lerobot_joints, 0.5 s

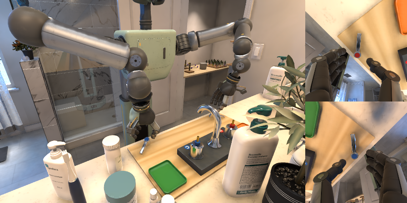R joints 119 50 -126 123 -65 25 -59, 391 -214 83, -24 19 -95, -78 -63 7, 51, tips 0 -35 145, 23 34 146, 0 34 146, -23 34 147. L joints 118 53 -123 121 -69 26 -63, 393 233 85, -25 -17 -95, 76 -64 -9, 51, tips 0 35 144, 23 -33 146, 0 -34 146, -23 -34 147. Torso joints 758. Base. Camera 863 -468 467, -77 48 -41, 53 85 -1
{"right_j1.pos": 119.2, "right_j2.pos": 50.5, "right_j3.pos": -125.7, "right_j4.pos": 122.8, "right_j5.pos": -64.6, "right_j6.pos": 25.2, "right_j7.pos": -58.6, "right_grip.pos": 41, "right_thumb_x.pos": 0.0, "right_thumb_y.pos": -35.1, "right_thumb_z.pos": 145.4, "right_index_x.pos": 23.0, "right_index_y.pos": 33.7, "right_index_z.pos": 146.4, "right_middle_x.pos": 0.0, "right_middle_y.pos": 33.7, "right_middle_z.pos": 146.3, "right_ring_x.pos": -23.0, "right_ring_y.pos": 33.7, "right_ring_z.pos": 146.5, "left_j1.pos": 117.6, "left_j2.pos": 52.5, "left_j3.pos": -123.3, "left_j4.pos": 121.3, "left_j5.pos": -69.2, "left_j6.pos": 25.6, "left_j7.pos": -62.9, "left_grip.pos": 41, "left_thumb_x.pos": 0.0, "left_thumb_y.pos": 35.4, "left_thumb_z.pos": 144.4, "left_index_x.pos": 23.0, "left_index_y.pos": -33.2, "left_index_z.pos": 146.2, "left_middle_x.pos": 0.0, "left_middle_y.pos": -33.7, "left_middle_z.pos": 146.5, "left_ring_x.pos": -23.0, "left_ring_y.pos": -33.7, "left_ring_z.pos": 146.6, "t1.pos": 757.6, "forward.pos": 0.0, "left.pos": 0.0, "turn_left.pos": 0.0}

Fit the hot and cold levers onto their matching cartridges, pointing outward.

{"right_j1.pos": 110.9, "right_j2.pos": 51.2, "right_j3.pos": -124.3, "right_j4.pos": 120.2, "right_j5.pos": -63.7, "right_j6.pos": 19.3, "right_j7.pos": -60.5, "right_grip.pos": 26, "right_thumb_x.pos": 0.0, "right_thumb_y.pos": -27.3, "right_thumb_z.pos": 144.7, "right_index_x.pos": 23.0, "right_index_y.pos": 23.8, "right_index_z.pos": 146.4, "right_middle_x.pos": 0.0, "right_middle_y.pos": 23.9, "right_middle_z.pos": 146.3, "right_ring_x.pos": -23.0, "right_ring_y.pos": 23.6, "right_ring_z.pos": 146.6, "left_j1.pos": 111.8, "left_j2.pos": 52.5, "left_j3.pos": -125.4, "left_j4.pos": 119.4, "left_j5.pos": -65.2, "left_j6.pos": 20.3, "left_j7.pos": -64.4, "left_grip.pos": 26, "left_thumb_x.pos": 0.0, "left_thumb_y.pos": 25.8, "left_thumb_z.pos": 144.5, "left_index_x.pos": 23.0, "left_index_y.pos": -24.9, "left_index_z.pos": 146.2, "left_middle_x.pos": 0.0, "left_middle_y.pos": -24.0, "left_middle_z.pos": 146.5, "left_ring_x.pos": -23.0, "left_ring_y.pos": -23.7, "left_ring_z.pos": 146.7, "t1.pos": 758.7, "forward.pos": 0.1, "left.pos": -0.1, "turn_left.pos": 0.0}
